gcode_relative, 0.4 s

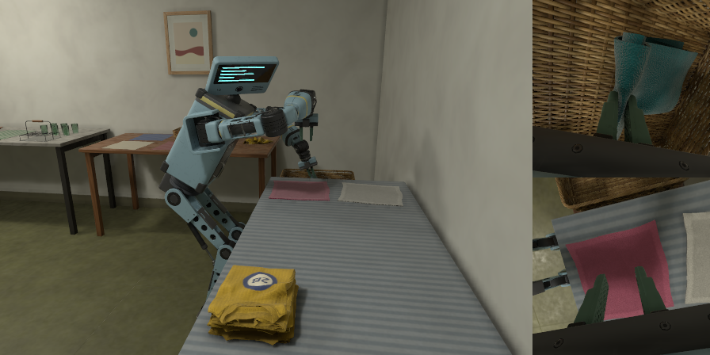R 496 -28 1034, 0 24 -97, 100 1 0, 35. L 518 400 705, 37 0 -93, 93 1 37, 9. Base. Camera 603 -1878 1388, -16 94 -29, 99 16 -1

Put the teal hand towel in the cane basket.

T2 G91 G1 X-2.3 Y-0.1 Z-3.3 A0.0 B0.0 C0.0 S6.0
